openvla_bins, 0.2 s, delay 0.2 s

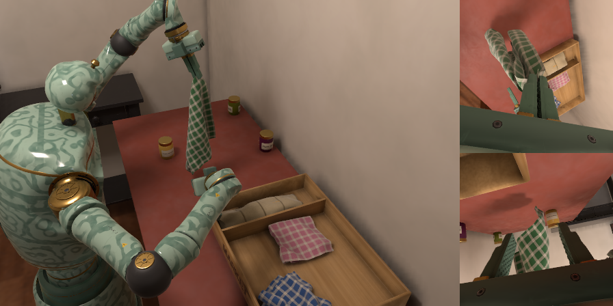R -75 87 1154, -29 2 96, -93 22 -29, 60. L -100 -239 1151, 37 80 47, 90 -18 -40, 2. Base. Camera 906, -1 -80 -60

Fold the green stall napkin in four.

128 128 128 128 128 128 138 128 128 128 115 100 111 2 128 128 128
